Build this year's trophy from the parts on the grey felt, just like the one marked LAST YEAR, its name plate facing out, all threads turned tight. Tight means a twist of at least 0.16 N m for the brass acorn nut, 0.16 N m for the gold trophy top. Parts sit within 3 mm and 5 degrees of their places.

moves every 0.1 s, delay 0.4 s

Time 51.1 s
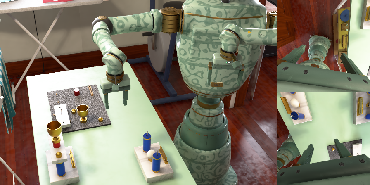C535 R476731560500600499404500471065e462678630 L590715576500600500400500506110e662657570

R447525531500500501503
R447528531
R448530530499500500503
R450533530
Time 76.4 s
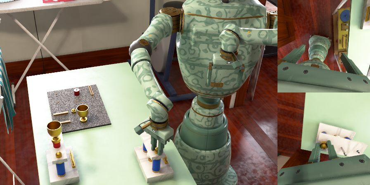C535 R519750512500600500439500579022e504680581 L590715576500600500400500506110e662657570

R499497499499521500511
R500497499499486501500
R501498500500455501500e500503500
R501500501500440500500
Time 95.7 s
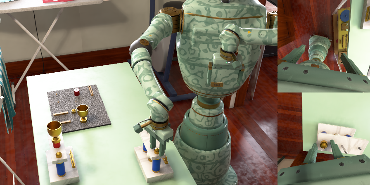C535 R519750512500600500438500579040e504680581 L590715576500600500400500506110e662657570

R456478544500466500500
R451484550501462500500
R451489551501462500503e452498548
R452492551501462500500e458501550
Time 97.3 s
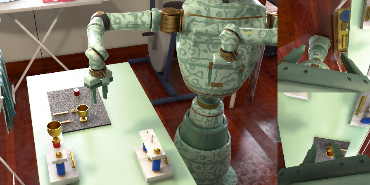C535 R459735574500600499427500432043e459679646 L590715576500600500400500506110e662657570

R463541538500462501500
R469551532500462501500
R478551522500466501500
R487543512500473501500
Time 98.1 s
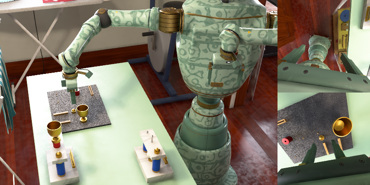C535 R427763608501600500525500403046e460685666 L590715576500600500400500506110e662657570

hold
hold
R502509501
R503519502
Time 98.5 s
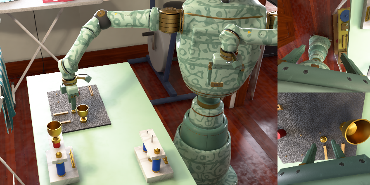C535 R425771609500600500539500408046e460685664 L590715576500600500400500506110e662657570

R502522502
R501519500
R500511500
hold
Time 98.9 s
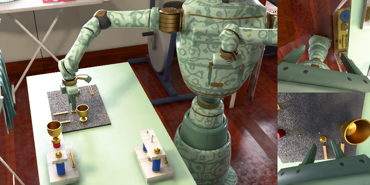C535 R425772609500600500539500408046e460685663 L590715576500600500400500506110e662657570

hold
hold
R501500500500500500460
R501500500500500500460
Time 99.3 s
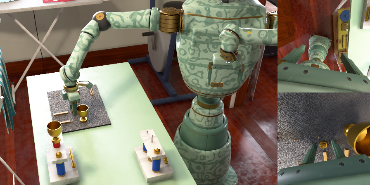C535 R426780609500600500539500408046e459685659 L590715576500600500400500506110e662657570

R500500500500500500460
R500499500
R501490500
R501475500e501496516
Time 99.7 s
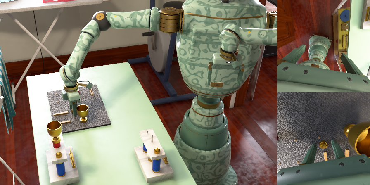C535 R426780609500600500539500408041e459685659 L590715576500600500400500506110e662657570

R507460496500493499500
R516448489500480499500
R527447479500471500500
R537455470501467500500
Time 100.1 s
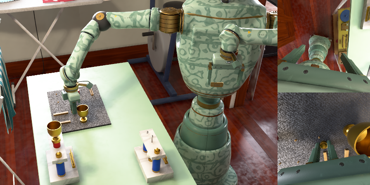C535 R426780609500600500539500408022e459685660 L590715576500600500400500506110e662657570

R545464464501466499500
R549471460501467499500
R552476458500467499500
R553480458500467499500
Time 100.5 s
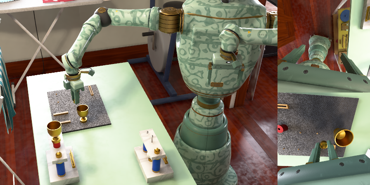C535 R430762606499600499555500416022e460683667 L590715576500600500400500506110e662657570

R553483458500467499500
R554486458500467500500
R553488458500467500500
R553490457500467500500e507490448
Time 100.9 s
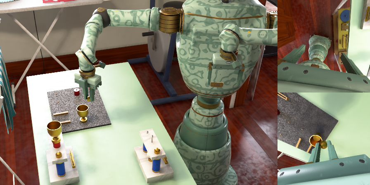C535 R451747589499600500590501455022e459681659 L590715576500600500400500506110e662657570

R553492457500468499500e512490447
R553493457499468499500e517492446
R554497458499468500500e521496447
R554500457499468500500
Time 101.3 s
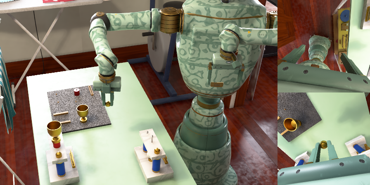C535 R472741571499600500600501502022e460679641 L590715576500600500400500506110e662657570

R547505463499472500500
R535509472499477499500
R521509484499486499500
R508505494499494499500
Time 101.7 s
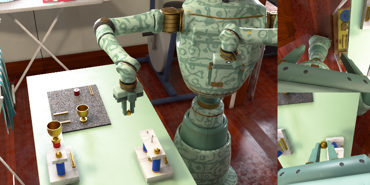C535 R494738553500600500588500547022e466676618 L590715576500600500400500506110e662657570

R501501499
R499499501500500500500
hold
hold
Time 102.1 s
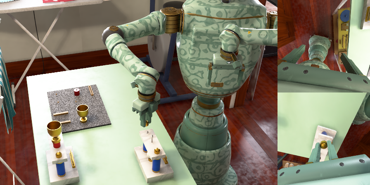C535 R509741541500600500569500573022e476678603 L590715575500600500400500506110e662657570

R501506500
R502512499
R503514499
R502512499
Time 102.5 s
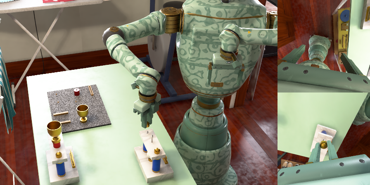C535 R510742541500600500567500575022e476678603 L590715576500600500400500506110e662657570

R501510500
R501507500
R501505500
R500505501
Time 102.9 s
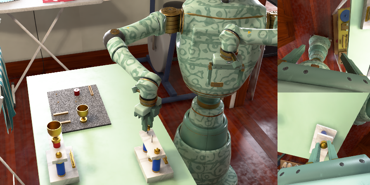C535 R511745540500600500567500575022e477680602 L590715576500600500400500506110e662657570

R500503501
hold
hold
R500501500500525500500e500494500
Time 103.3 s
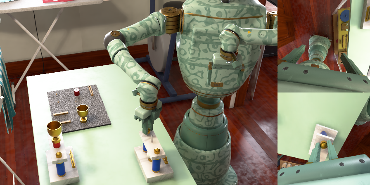C535 R511749540500600500567500575022e477682601 L590715576500600500400500506110e662657570

R500501500500550500500
R499501500500562500500
R499501500500563500500
R499501500500562500500e501490499
R499500500500562500500
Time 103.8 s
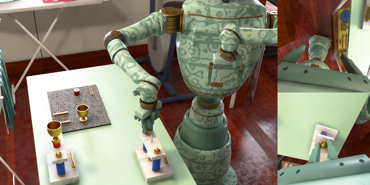C535 R511749540500600500575500566022e477681601 L590715576500600500400500506110e662657570

R499500500500563501500
R499500500500563501500
R499500500500563500500e503488498
R499500500500562500500
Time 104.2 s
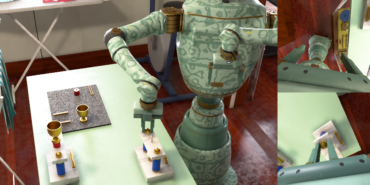C535 R511750540500600500599500483022e477678601 L590715576500600500400500506110e662657570

R499500500500562500500
R499500500500562500500
R498499500500562500500
R499499500500563500500
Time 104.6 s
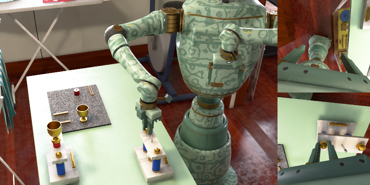C535 R511750540500600500548500412022e478674600 L590715576500600500400500506110e662657570

R499499500500563500500
R499499500500562500500e501499499
R499499500500562500500
R499499500500562500500e500500500
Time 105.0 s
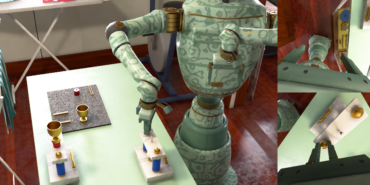C535 R511750540500600500462500408022e479670600 L590715576500600500400500506110e662657570

R499499500500563500500
R499499500499563500500e499501501
R499499500499562500500
R499499500499562500500e499501501
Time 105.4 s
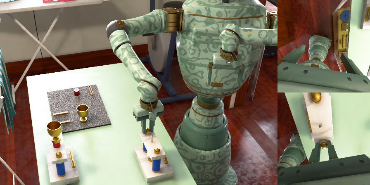C535 R511750540500600500404500473022e480668599 L590715576500600500400500506110e662657570

R499499500500563500500
R499499499500559500500e501498500
R499499499499543500500
R498499500499521500511
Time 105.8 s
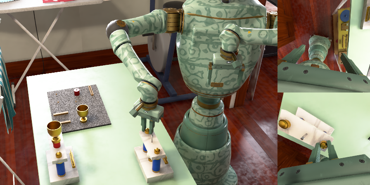C535 R511750540500600500419500558022e480668599 L590715576500600500400500506110e662657570

R499499500500486500500
R499499500500456500500
R500500501500440500500
R501500501500437501500
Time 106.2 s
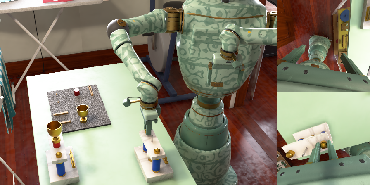C535 R512750540500600500480500598022e481667599 L590715576500600500400500506110e662657570

R501500501500438501500e498508501
R500500501500438500500
R500500501500438500500
R500499501500437500500
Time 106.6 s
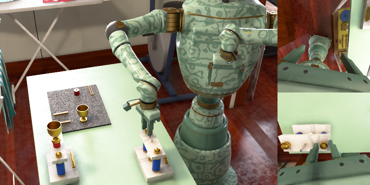C535 R511750540500600500442500581033e479670600 L590715576500600500400500506110e662657570

R500499501500437500500
R500500500501438500500e499507501
R501500500500438500500
R501500500500438500500
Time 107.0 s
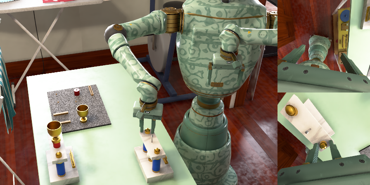C535 R511750540500600500400500505033e478674600 L590715576500600500400500506110e662657570

R500500501500438500500
R500500501500438500500
R500500500500438500500e499505502
R501500500500438500500
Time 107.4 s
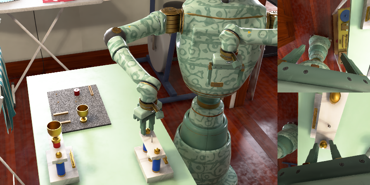C535 R511750540500600500434500425033e477678601 L590715576500600500400500506110e662657570

R501499500500438500500
R501500501499438500500
R500500500499438500500
R500500500500437500500e500506501
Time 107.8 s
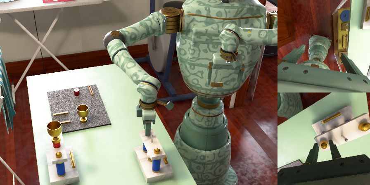C535 R511750540500600500517500402033e477682602 L590715576500600500400500506110e662657570

R501499500500438500500
R501500501500438499500
R501500501500438499500
R500500501500442500500
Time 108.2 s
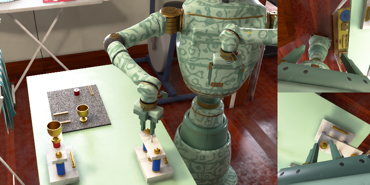C535 R511750540500600500582500443033e477685602 L590715576500600500400500506110e662657570

R500499500500462500500
hold
hold
R500500501
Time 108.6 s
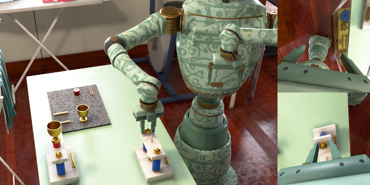C535 R511750540500600500592500539033e477688602 L590715576500600500400500506110e662657570

hold
hold
R500500500500525500467e499494500
R500500500500550500500
R500499500500562501500
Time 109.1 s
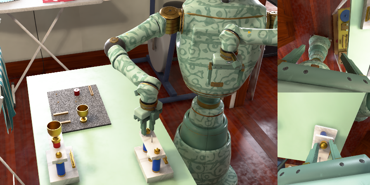C535 R511750540500600500574500567033e477690602 L590715576500600500400500506110e662657570

R500499501500562501500
R500499501500562500500
R500499501500562500500
R500498501500562501500e500489499
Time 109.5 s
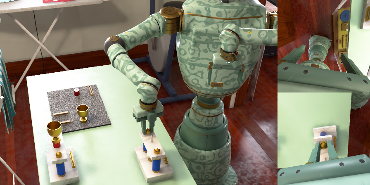C535 R511750540500600500596500527022e477688602 L590715576500600500400500506110e662657570

R500498501500563501500
R500498501500563500500
R500498501500562500500
R500498501500562500500
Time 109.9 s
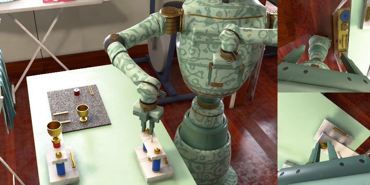C535 R511750540500600500582500442022e477685602 L590715576500600500400500506110e662657570

R500498501500562500500
R500498501500562500500e502489497
R500498501500563500500
R499498501500563500500
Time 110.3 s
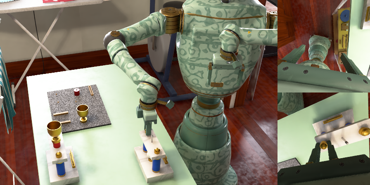C535 R511750540500600500505500400022e477682602 L590715576500600500400500506110e662657570

R500498501500562500500
R500498500500562500500
R500498500500562500500e503487498
R499498500500563500500
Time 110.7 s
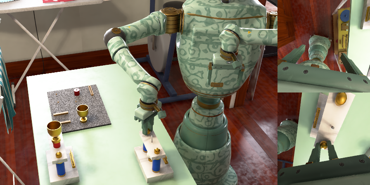C535 R511750540500600499433500426022e477678601 L590715576500600500400500506110e662657570

R499498499500563500500
R499498499500563500500
R499497499499562500500
R498497499499563500500
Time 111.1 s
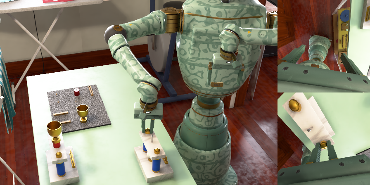C535 R511750540500600500401500517021e478674600 L590715576500600500400500506110e662657570

R498497499499559500500
R498497499499543501500e504488498
R498497499499521501512
R498497500500486501500
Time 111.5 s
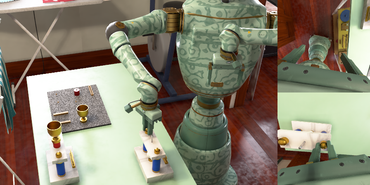C535 R512750540500600500452500588021e480670599 L590715576500600500400500506110e662657570

R500499501500456500500
R500500501500441500500
R500500501500437500500
R501500501500437500500
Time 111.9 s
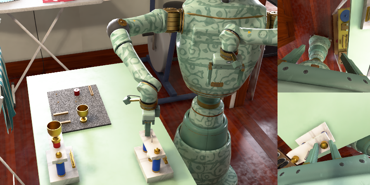C535 R511750540500600500498500600033e481667598 L590715576500600500400500506110e662657570

R501500501500438500500e498508501
R500500501500437501500
R500500501500438500500
R500500501501438500500
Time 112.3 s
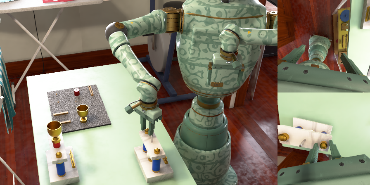C535 R511750540500600500425500566033e479671600 L590715576500600500400500506110e662657570

R500500500500438500500
R501500500500438500500
R500500501500438500500e499506501
R500500501500438500500
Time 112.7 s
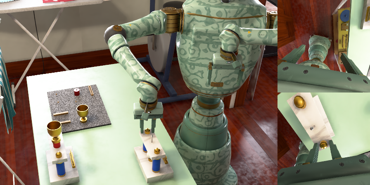C535 R511750540500600500402500482033e478675601 L590715576500600500400500506110e662657570

R501500500500437500500
R501500500500437500500
R501499500499438500500
R500499501499438500500e499506501
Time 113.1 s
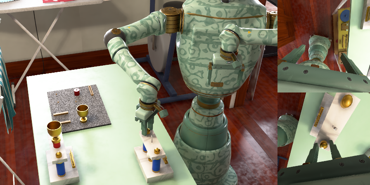C535 R511750540500600500452500412033e477679601 L590715576500600500400500506110e662657570

R500500501500437500500
R500500500500438500500
R501500500500438500500
R500499501500438500500
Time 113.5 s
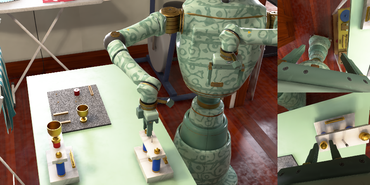C535 R511750540500600500539500408033e477682602 L590715576500600500400500506110e662657570

R501499501500438499500e500505501
R501500500500437499500
R501500500499441500500
R500500501499463500500
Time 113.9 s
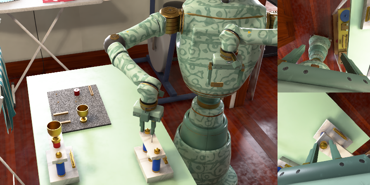C535 R511750540499600500596501473033e477686602 L590715576500600500400500506110e662657570

R500500501500486500500
hold
R500500500500500500500
R500499500
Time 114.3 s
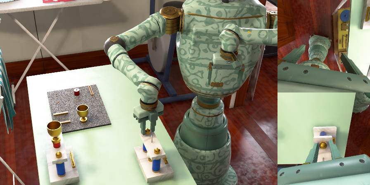C535 R511750540500600500584501555033e477688602 L590715576500600500400500506110e662657570

R500499501500504500467
R500499501500525500500
R500499500500548500500
R501499500500560500500
R501499500500562500500e500490498
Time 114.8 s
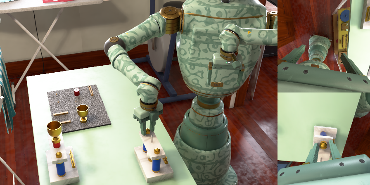C535 R511750540500600500581500559033e477689602 L590715576500600500400500506110e662657570

R501499501500562500500
R500499501500562500500
R500499501500563500500
R500499500500563500500
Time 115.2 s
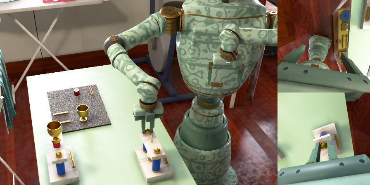C535 R511750540500600500600500507021e477687602 L590715576500600500400500506110e662657570

R500499500500563500500
R500499501500562500500e501489498
R500499501500562500500
R500499501500563500500
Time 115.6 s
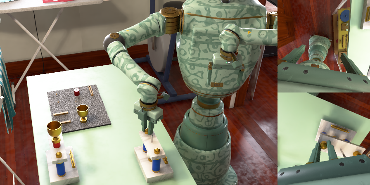C535 R511750540500600500568500426021e477684602 L590715576500600500400500506110e662657570

R500498501500563500500
R500498501500562500500
R500498501500562500500
R500498501500563500500e503488497
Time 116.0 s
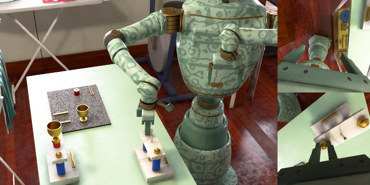C535 R511750540500600500484500401021e477680601 L590715576500600500400500506110e662657570

R500498501500563500500
R500498501500562500500
R500498501500562500500
R500498501500562500500
